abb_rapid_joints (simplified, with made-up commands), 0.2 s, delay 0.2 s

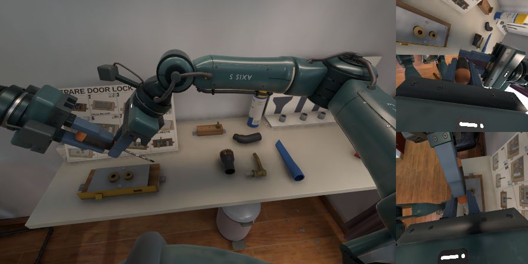R joints 94 26 -86 107 -77 52 -12, 400 88 177, 0 69 -72, 100 1 0, 22. L joints 106 61 -96 117 127 -57 48, 399 109 196, 1 -70 -71, 0 -71 70, 25. Torso joints 251. Base. Head -14 41. Camera 111 -21 441, 73 -19 -66, -25 -97 0
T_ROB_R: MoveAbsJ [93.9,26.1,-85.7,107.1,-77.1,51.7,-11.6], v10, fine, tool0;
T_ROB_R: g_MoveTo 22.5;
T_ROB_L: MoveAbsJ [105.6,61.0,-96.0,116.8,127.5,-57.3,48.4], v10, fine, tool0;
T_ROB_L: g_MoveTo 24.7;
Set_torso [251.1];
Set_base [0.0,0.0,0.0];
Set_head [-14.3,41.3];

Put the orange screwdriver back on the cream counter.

T_ROB_R: MoveAbsJ [93.9,26.2,-85.7,107.2,-77.0,51.7,-11.6], v10, fine, tool0;
T_ROB_R: g_MoveTo 0.0;
T_ROB_L: MoveAbsJ [105.6,60.9,-96.0,116.7,127.4,-57.2,48.6], v10, fine, tool0;
T_ROB_L: g_MoveTo 47.7;
